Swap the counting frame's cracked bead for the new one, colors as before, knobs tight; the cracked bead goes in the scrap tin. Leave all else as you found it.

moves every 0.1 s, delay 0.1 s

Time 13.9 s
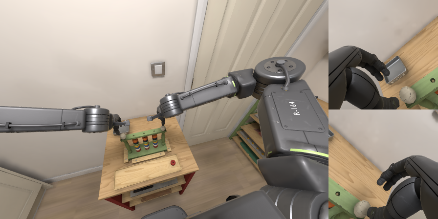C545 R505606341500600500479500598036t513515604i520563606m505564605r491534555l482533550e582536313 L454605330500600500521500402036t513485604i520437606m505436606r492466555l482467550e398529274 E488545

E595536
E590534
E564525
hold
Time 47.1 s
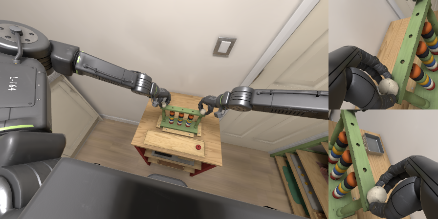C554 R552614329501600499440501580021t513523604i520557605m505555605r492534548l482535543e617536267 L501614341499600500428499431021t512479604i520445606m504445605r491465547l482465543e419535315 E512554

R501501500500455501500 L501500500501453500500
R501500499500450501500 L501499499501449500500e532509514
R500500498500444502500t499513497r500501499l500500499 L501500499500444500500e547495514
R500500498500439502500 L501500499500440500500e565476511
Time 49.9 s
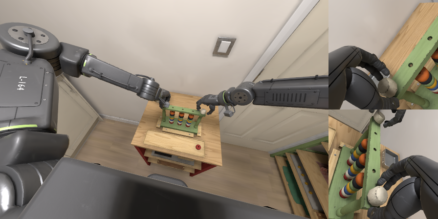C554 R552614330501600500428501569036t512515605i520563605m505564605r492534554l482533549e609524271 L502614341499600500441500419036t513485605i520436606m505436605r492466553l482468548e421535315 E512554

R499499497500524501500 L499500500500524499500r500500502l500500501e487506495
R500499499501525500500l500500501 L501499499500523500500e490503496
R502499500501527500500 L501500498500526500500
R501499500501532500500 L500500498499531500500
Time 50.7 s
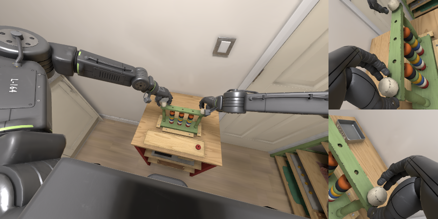C554 R552614330500600500496500600036t512515605i520563605m505564605r492534555l482533550e613537272 L501614342498600501402498482036t513485605i520436606m505436605r492466555l482468549e417538314 E512554

R499500500500551500500e471500531 L499499498499552499500
R499500499500557500500e455484538 L500499498499558499500
R499500498500561500500e441470540 L501499497499562499500
R500499498500563499500e431461536 L501499498499564499500
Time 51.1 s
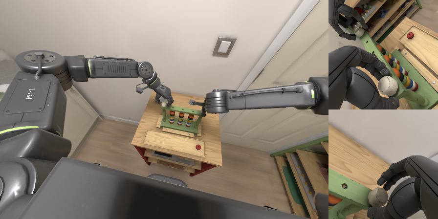C554 R552614330498600500559501581036t512515605i520563605m505564605r492534555l482533550e600533284 L501614342499600500412499547036t513485605i520436606m505436605r492466555l482468549e422550317 E512554

R501498498500562498500e428464529 L501499498499562499500e552502516
R501498499500559498500e434470520 L501499497500559499500e559482515
R500498499500552499500e447482514 L501499497500552500500e567458509
R500498499500535500500 L500498499501535501500e554460504
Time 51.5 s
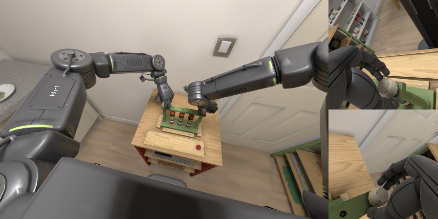C555 R553614329500600500598500522036t512515605i520563605m505564605r492534555l482533550e578522291 L502614340501600499465502594036t513485605i520436606m505436605r492466555l482468549e441545322 E512554

hold
hold
hold
hold
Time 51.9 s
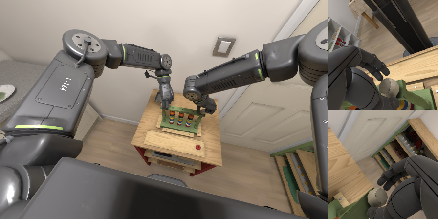C554 R552614329500600500600500507036t512515605i520563605m505564605r492534555l482533550e574522293 L501614341500600500479501598036t513485605i520436606m505436605r492466555l482468549e448539322 E512554

hold
R500499499500501500500 L500499499
hold
L500499500
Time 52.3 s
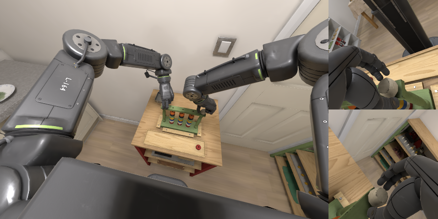C554 R552614329500600500600500507036t512515605i520563605m505564605r492534555l482533550e574522293 L501614341500600500479500598036t513485605i520436606m505436605r492466555l482468549e448539322 E512554

L500499500
hold
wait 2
Rt500505500i500495500m500496500 Lt500495500i500507500m500505500
hold
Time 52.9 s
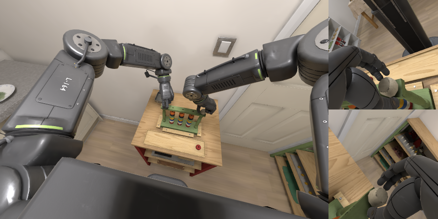C554 R552614329500600500600500507036t512515605i520563605m505564605r492534555l482533550e574522293 L501614341500600500479500598036t513485605i520436606m505436605r492466555l482468549e448539322 E512554

Rt500505500i500495500m500496500 Lt500495500i500507500m500505500
Rt500505500i500495500m500496500 Lt500496500i500505499m500505500
Rt500504500m500496500 Lt500496500i500502499m500504500
Rt501500500m500496500 Lt500497499i499504499m500502499
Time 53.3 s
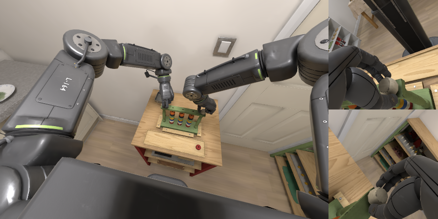C554 R552614330500600500600500507025t512521605i520557606m505558605r492534555l482533550e574522293 L502614341500600500479500598024t513479605i521443606m505442606r492466555l482468549e448539322 E512554

Rt501505498m500499499l500500499 Lt501491497i499507498m500504498r500500498l500499499
Rt501511497i499495499m500497499r500500498l501500498 Lt501486496i498510498m500506497l501500498
Rt501514496i499494498m500496498 Lr500500498
Rt501512497r500500497l501500498 Lm500507498r500500498l501500498
R501500499500488500500t501512497i500493498m500495499l501500498e501494497 L500499498500489500500r500500498l501500498
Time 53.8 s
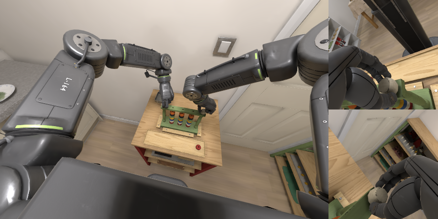C554 R552614330500600500600500507022t513522604i520557605m505557604r492534553l483533548e574522293 L502614341500600500479500598021t513478604i520444606m505443605r492466553l483468547e448539322 E512554

R501500499500467500500r500500498 L500500498501467500500r500500498e466509498
R500500498500448500500t500513497r500500498l500500498e525490487 L500500498501448500500t501486496m499506498r500500498l500500498e445516495
R500500498500438500500t500515496i499493498m500495498r500500498l500500498e538496483 L500500499500438499500e437519490
R500500499500435500500r500500498e555509479 L500499500500436499500i499508498r500500498l500500498e442510486
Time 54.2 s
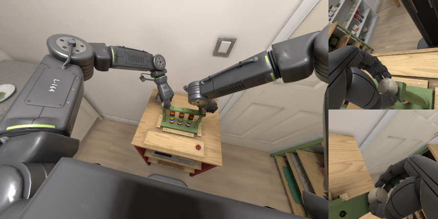C554 R553614330500600500583500555021t513522604i521556605m505557605r492534551l483533546e581518289 L502614341499600501434499575021t511478604i520445606m505443605r492466551l483467545e434542321 E512554

R500500499500435501500r500500498l500500498e569525472 L501499500500435499500
R500500498500437501500t501514496r500501498e575538465 L500499500500437499500t503487497r500500498l500499499e465481485
R501500498501439500500e569543461 L501500499501439499500
R502500499502445500500e555539462 L501499499501446498500e514445492
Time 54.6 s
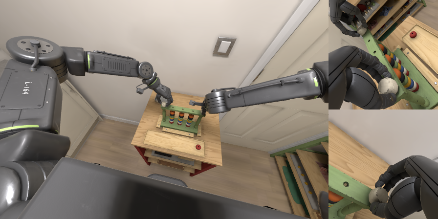C554 R552614330500600499521501598021t512523604i521556605m505557605r492534548l482533544e604528278 L501614342498600500400498507021t512478604i520445606m505444605r492466549l482467544e420536316 E512554

R502499500502458500500e537529470 L500499499500459498500e529442494
R502499500501471501500i498492498m500493498r499501499l500501499e523520479 L499499499499471498500m500505498r500499499l500499499e525461496
R501499500500478501500e514513486 L499499499499478499500
R501500500500481500500e510510489 L500499498499481500500e494506500
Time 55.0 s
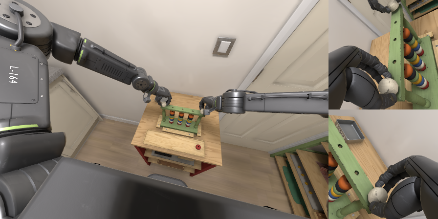C554 R552614330500600499478500598021t514523604i520556605m505557605r491535548l482534543e614536270 L501614342500600500406500465021t512478604i520445606m505444605r492465548l482466543e427521314 E512554

R500500500500481500500e507508492 L500499498500481500500
R500500499500481500500 L500499499501481500500r499499499l500499500e476532502
R500500499500479501500 L500499500501478499500e478536502
R500500499500472501500t498514496m500495498r500501499l500501500 L500499500501472500500
